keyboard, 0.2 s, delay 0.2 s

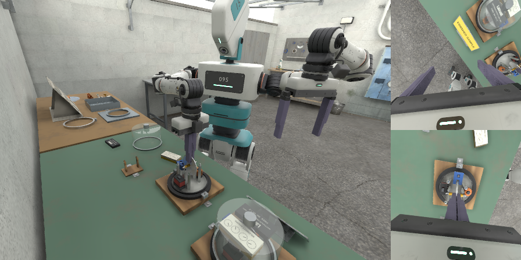R -7 374 573, 0 100 -1, 77 0 63, 1. L 330 229 514, 0 100 0, -98 0 -19, 128. Base. Camera 1363, 1 41 91, 100 -3 0

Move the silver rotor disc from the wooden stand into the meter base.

R> f6 x1
